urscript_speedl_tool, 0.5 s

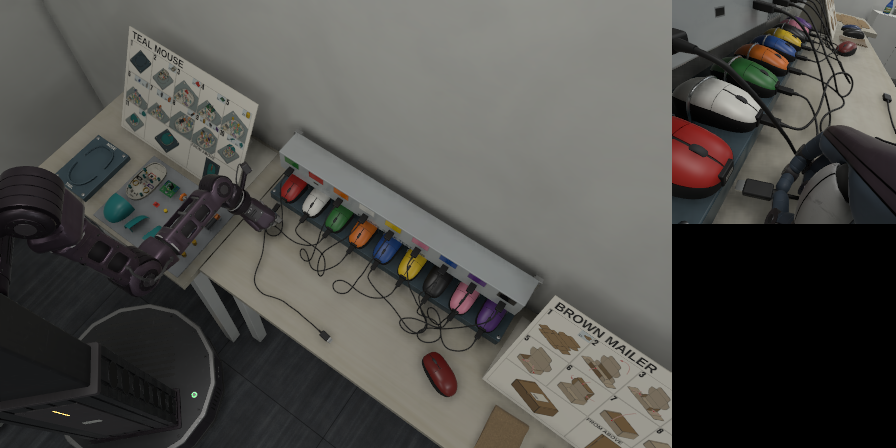R -140 1262 635, 21 89 41, 74 12 -66, 0, tips 15 32 91, 16 43 92, 6 37 57, -9 35 51, -18 34 46. Base. Camera 1293, 2 90 43, 100 -2 0

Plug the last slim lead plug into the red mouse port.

speedl(in_tool([0.006, 0.000, 0.001, 0.03, 0.05, 0.21]), a=5)
rq_move(255)
set_thumb([0.000, 0.000, 0.000])
set_index([0.000, 0.000, 0.000])
set_middle([0.000, 0.000, 0.000])
set_ring([0.000, 0.000, 0.000])
set_little([0.000, 0.000, 0.000])
set_base([0.000, 0.000, 0.000])
